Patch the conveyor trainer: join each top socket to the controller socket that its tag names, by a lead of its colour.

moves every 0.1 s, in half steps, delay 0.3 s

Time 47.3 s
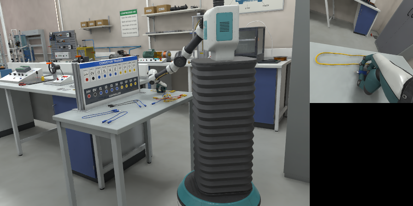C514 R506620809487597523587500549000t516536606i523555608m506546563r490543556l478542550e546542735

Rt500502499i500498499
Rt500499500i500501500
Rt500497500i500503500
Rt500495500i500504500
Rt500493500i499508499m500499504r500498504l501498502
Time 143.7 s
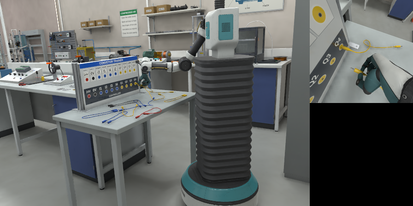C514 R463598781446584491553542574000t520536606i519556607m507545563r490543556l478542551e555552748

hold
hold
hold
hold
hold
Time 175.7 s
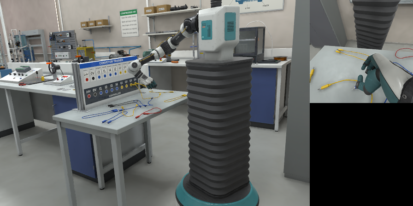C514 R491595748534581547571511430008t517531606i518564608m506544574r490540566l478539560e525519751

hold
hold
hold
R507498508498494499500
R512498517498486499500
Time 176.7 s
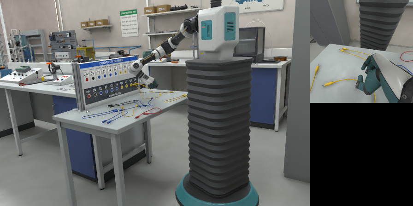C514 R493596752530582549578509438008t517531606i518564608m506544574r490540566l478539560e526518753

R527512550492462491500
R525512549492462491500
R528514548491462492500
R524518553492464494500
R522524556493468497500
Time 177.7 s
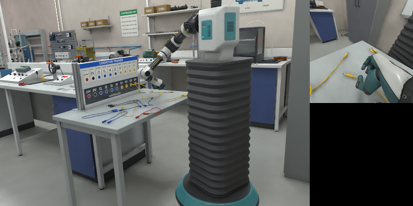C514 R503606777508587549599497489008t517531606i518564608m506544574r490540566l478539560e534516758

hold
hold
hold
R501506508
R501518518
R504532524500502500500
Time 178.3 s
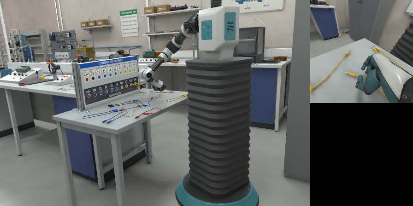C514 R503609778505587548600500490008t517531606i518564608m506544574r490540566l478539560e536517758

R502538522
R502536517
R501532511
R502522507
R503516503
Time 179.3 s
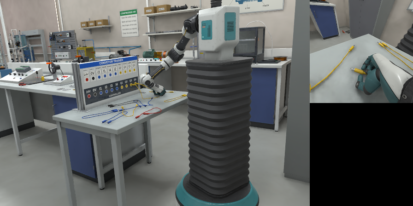C514 R504620785505587548599500489008t518531606i518564607m506544574r490540566l478539560e539534748

hold
Ri500496501
Rt499502500i500495500
Rt499502500i500495500
Rt499498500i500495500
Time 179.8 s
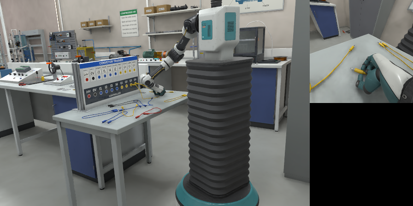C514 R504620785505587548599500490004t518534606i519561608m506544574r490540566l478539560e539534748

Rt500502499i501497499m500500499r500500499l501500499
Rt500507496i501494496m500500497r500500497l501500497
Rt501512494i502491494
Rm500500497r500500497
Rt501511495i502490495m500500497r500500497l501500497
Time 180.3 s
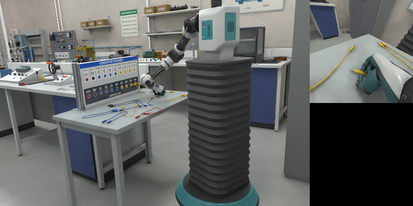C514 R504620785505587548599500490002t518534606i519557607m506544573r490540565l479539559e539534748

Rm500500497
Rm500500497r500500497
Rm500500497r500501497l500500498
hold
Rm500500497r500501498l500501498
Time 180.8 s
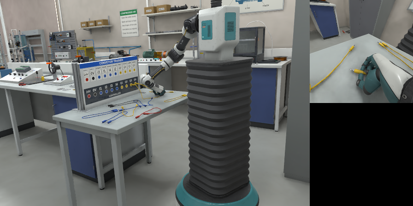C514 R504620785505587548599500490000t518536605i519557607m506544569r490540561l479539555e539534748

hold
Rm500501497r500501498
Rl500501499
R501498498
R501494498
R500486497r499501499l500501499
R498474496
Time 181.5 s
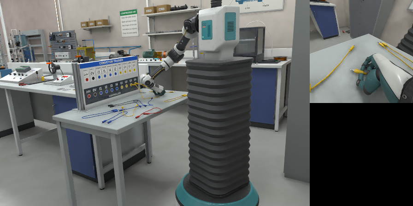C514 R504620785505587548599500490000t518536605i519557607m506545563r490542557l479541552e539534748

R494460498500502500500t501507497i501493496r500501499
R490444497501504498500t501504499i500496498
R482430491503508497500r500501500
R476422476507512498500i500495498
R474424459513516500500t501505498
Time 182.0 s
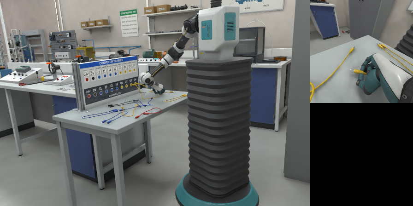C514 R503616785506588548599500489000t518536605i520557607m506545563r490543556l478542551e539530751

R475434441519524505500t501506497i501494497
R479446434521532506500t501508496i501493496
R485460439515538507500t501509495i502492495
R489472450506542505500t501510495i502491494
R493482464499542502500t501511495i502489494
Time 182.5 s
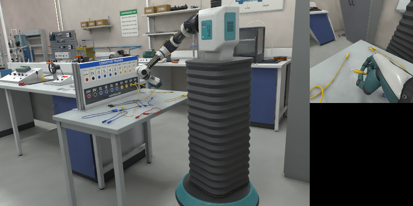C514 R498600777511583555597503476001t518535606i519557607m506545563r490543556l478542551e532515757

R494488472496540499500t501507497i501493496
R497490482496534499500t501504499i501496498
R498492486496526499500
R501492493497516500500
Rt501504498
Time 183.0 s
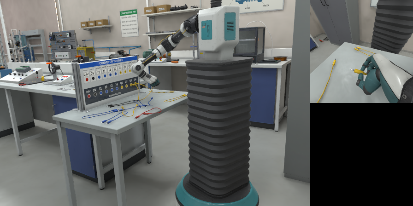C514 R496595767527581551584505446000t518536605i519557607m506545563r490543556l478542551e527514755

hold
hold
B499500499
B492503489
B479509472
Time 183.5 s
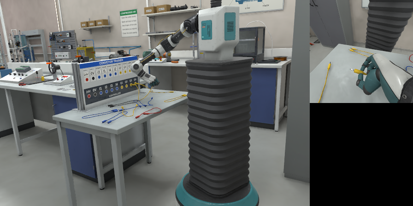C514 R496595766532582547579505438001t519535606i519557607m506545563r490543556l478542551e526514754

B468515456
B462518448
B465517452
B475511467
hold
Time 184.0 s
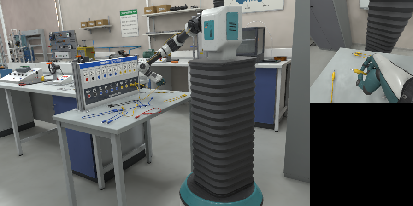C514 R515596776537582544573504432001t519535606i519557607m506545563r490543556l478542551e541513760

hold
hold
hold
hold
hold
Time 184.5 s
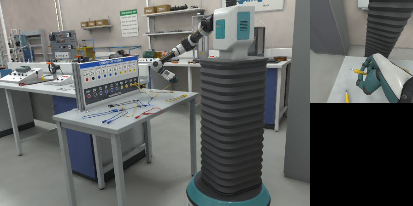C514 R535595783539582541567504426001t519535606i519557607m506545563r490543556l478542551e563516765

hold
hold
hold
hold
hold
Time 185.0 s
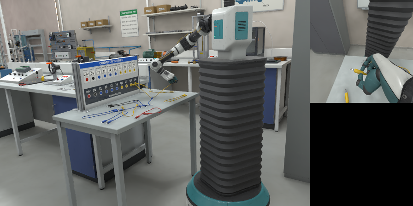C514 R536595783539582541568505426001t519535606i519557607m506545563r490543556l478542551e563514766

hold
R500490497503508503500
R494484498505516504500
R486478502509528505500
R482476501511534506500
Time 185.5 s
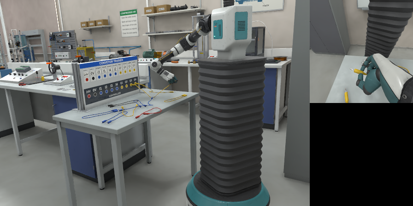C514 R535595783539582541567505426001t519535606i519557607m506545563r490543556l478542551e563514766

R479476501512538507500
R482476501512540507500
R482478501512542507500
R482480501511542506500
R483482499511542506500
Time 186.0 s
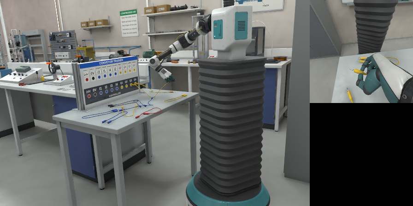C514 R531591784545581537547513413001t519535606i519557607m506545563r490543556l478542551e560509767

R484484500509542505500
R486486502509542505500
R486490499507542503500
R486490499509542505500
R486490499507542503500
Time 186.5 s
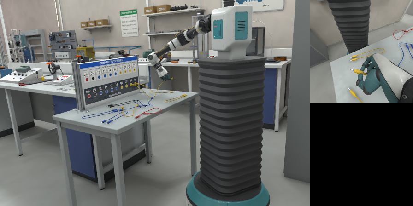C514 R527588784553581527514523404001t519535606i519557607m506545563r490543556l478542551e558504768

R487490500509542502500
R487490500506544502500
R487490500507544501500
R486490502504544501500
R487492500503542500500
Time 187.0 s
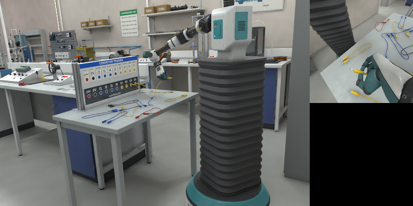C514 R523587784558581512480529406001t519535606i519557607m506545563r490543556l478542551e557501768

R487492500503542500500
R487492500503542500500
R486490502504544498500
R483488502503544497500
R482486503503544497500
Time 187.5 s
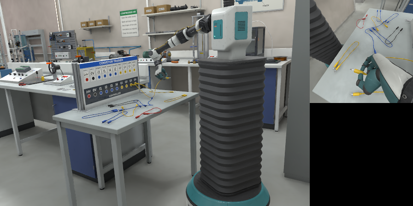C514 R519586785559580494449532420001t519535606i519557607m506545563r490543556l478542551e556500768

R482488503500542497500
R483486505500542497500
R484488500498542496500
R483486502499544494500
R483486502498542493500
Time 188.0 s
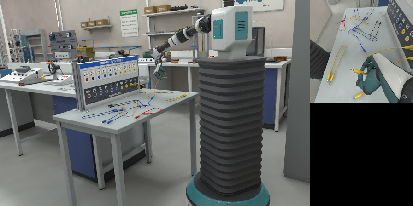C514 R514584786555579474425534444001t519535606i519557607m506545563r490543556l478542551e556499768

R485484503498542490500
R486484502496542489500
R486484502497542487500
R483484502497542487500
R483484502497540487500
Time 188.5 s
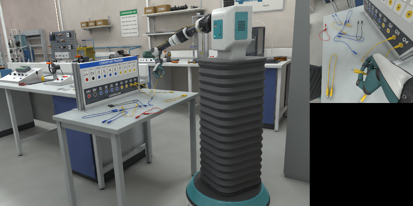C514 R509582787547575454412538472001t519535606i519557607m506545563r490543556l478542551e556498768

R483484502497540485500
R484484500498540483500
R483486499498540480500
R483486496498538480500
R479490491499538479500
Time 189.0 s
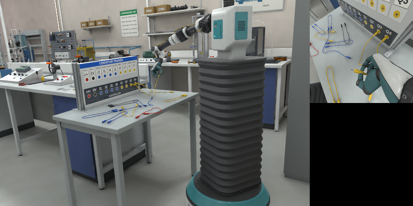C514 R504580788537569438412548501001t519535606i519557607m506545563r490543556l478542551e556497769

R479492485500536477500
R476498476500536474500
R472502465500534474500
R466508447501534473500
R458512428504532473500
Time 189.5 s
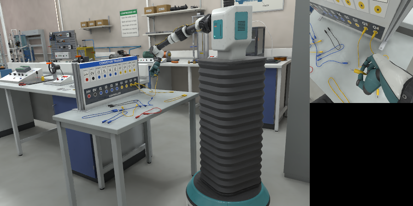C514 R498579788528562427426563526001t519535606i519557607m506545563r490543556l478542551e554494768

R448512412506528477500
R435508402510526485500
R426500404515526494500
R422492412520528501500
R424486431523530506500
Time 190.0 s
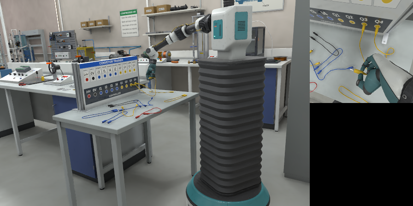C514 R487582773521559422449575543001t519535606i519557607m506545563r490543556l478542551e553493768

R434484452524534509500t502506497i501495497
R446486474525536510500t501505498
R456486490525536510500t501506497i500494497
R468488505525536510500t501504499i500496498
R479488516525536510500t501504498
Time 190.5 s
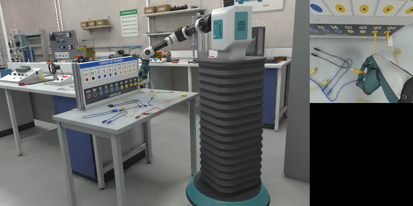C514 R469581757502572430461565565001t519535606i519557607m506545563r490543556l478542551e554497768

R490490525525536507500
R496488533526536506500
R501488540527534504500
R506486546529534505500
R512484548529534505500t500505498i501495497
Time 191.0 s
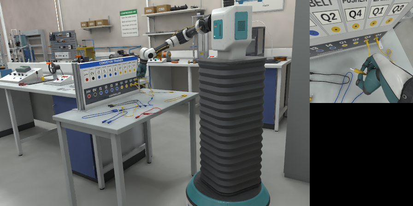C514 R461580761479584449479547586001t520535606i518557608m506545563r490543556l478542551e555501767

R517482552529532505500t500504499i501496498
R519480553530532504500
R523478554530532504500
R527478553530532504500t501506497i501494497
R530474552530530504500t501505498
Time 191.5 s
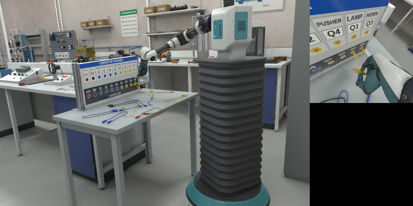C514 R462577773465591477503525597001t519535606i519557608m506545563r490543556l478542551e557504767

R534476548529532503500t501506498
R537476543527534504500t500505498
R540480533524536502500t500506498
R537480527522536502500t500507497i501493496
R516478518510538500500t501508496i502492495
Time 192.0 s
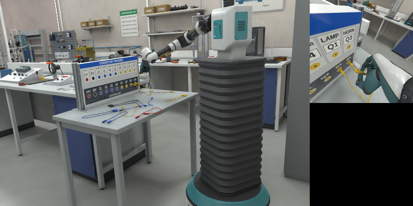C514 R468573787461592510528502596001t520535606i519557608m506545563r490543556l478542551e558508767

R493478512496534499500t501510496i502491495
R477484510485526496500t501511495i502489494
R473490511481516495500t501509496i501490495
R482496509t501505498i501494497
Rt501504498
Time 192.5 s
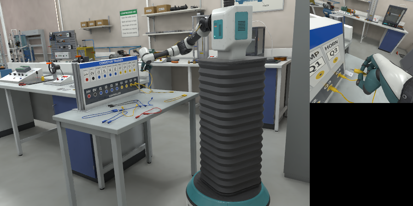C514 R472568794466590527554495584000t519536606i519557608m506545563r490543556l478542551e556521760

R503496500500500500500
hold
hold
R501496498
hold
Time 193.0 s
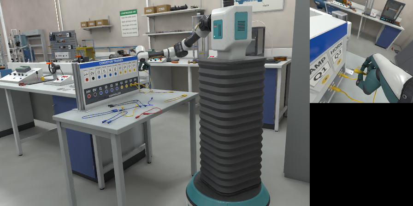C514 R468568795470593522558500581001t519535606i519557608m506545563r490543556l478542551e549525753

hold
hold
R497494507503500505500
R488492518507502508500
R478492524507502508500
R474494523
